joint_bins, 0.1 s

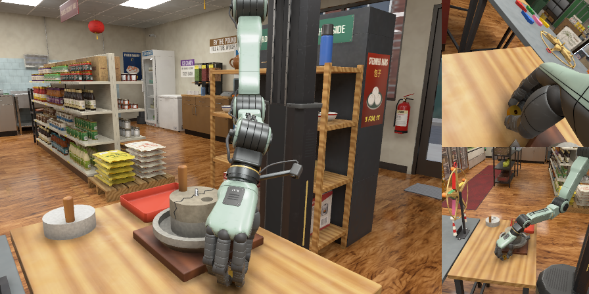R joints -59 25 68 -13 -59 22, 446 563 24, 0 0 -100, 77 64 -1, 18, tips 20 37 148, 27 73 150, 5 75 150, -16 68 145. Torso joints 760. Camera 712 1005 371, -45 -87 -21, -89 46 0

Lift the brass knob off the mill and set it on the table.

128 129 127 128 129 128 8 128 128 128 128 128 128 128 128 128 128 128 128 128
